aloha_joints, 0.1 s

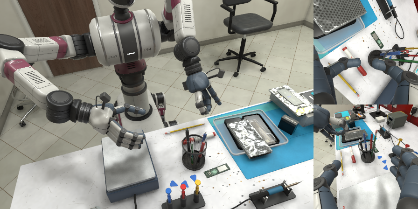R joints 136 37 49 87 12 -35 4, 684 -57 196, 26 89 -39, 96 -28 -2, 101, tips 0 -60 145, 23 58 147, 0 58 147, -23 58 147. L joints 169 -4 10 113 112 15 38, 648 192 133, 61 12 -78, 66 -61 43, 19, tips 0 21 129, 23 -98 133, 0 -16 130, -23 -98 133. Torso joints 147. Camera 1143 -87 670, -74 15 -66, 26 96 -8
[2.956, -0.067, 0.182, 1.981, 1.950, 0.264, 0.669, 0.15, 0.000, 0.021, 0.129, 0.023, -0.098, 0.133, 0.000, -0.016, 0.130, -0.023, -0.098, 0.133, 2.365, 0.640, 0.856, 1.523, 0.206, -0.613, 0.067, 0.80, 0.000, -0.060, 0.145, 0.023, 0.058, 0.147, 0.000, 0.058, 0.147, -0.023, 0.058, 0.147, 0.147]

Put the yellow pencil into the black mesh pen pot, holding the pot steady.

[2.932, -0.015, 0.303, 1.952, 2.099, 0.468, 0.655, 0.15, 0.000, 0.020, 0.129, 0.023, -0.102, 0.130, 0.000, -0.017, 0.131, -0.023, -0.101, 0.130, 2.335, 0.568, 0.850, 1.474, 0.209, -0.570, 0.078, 0.80, 0.000, -0.060, 0.145, 0.023, 0.058, 0.147, 0.000, 0.058, 0.147, -0.023, 0.058, 0.147, 0.147]
